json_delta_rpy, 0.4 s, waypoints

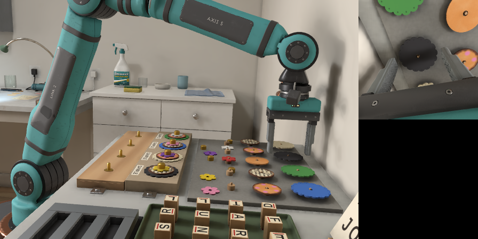R 815 -7 37, 0 0 -100, -97 -26 0, 75. Camera 847 -838 264, -34 92 -21, 93 36 3

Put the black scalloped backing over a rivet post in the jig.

{"arm": {"position": {"x": 0.4, "y": 0.3, "z": -9.6}, "rotation": {"roll": 0.0, "pitch": -0.1, "yaw": 0.0}}}
